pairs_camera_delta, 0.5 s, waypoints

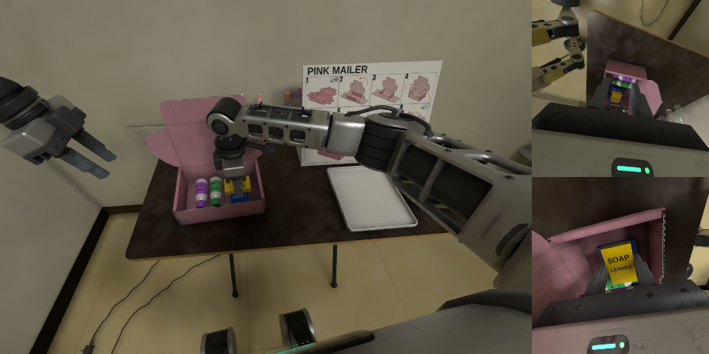R -77 18 562, 0 64 77, 17 75 -63, 44. L -324 -26 410, 33 56 76, -17 -75 64, 36. Base. Head -12 50. Camera 508, 0 -64 -77

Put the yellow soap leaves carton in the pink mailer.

R: position x=+1 y=+17 z=+23 rotation rx=+0.3 ry=-0.3 rz=+0.1 grip=-3 | L: position x=+0 y=+0 z=+0 | base forward=+0 left=+0 turn_left=+0.0
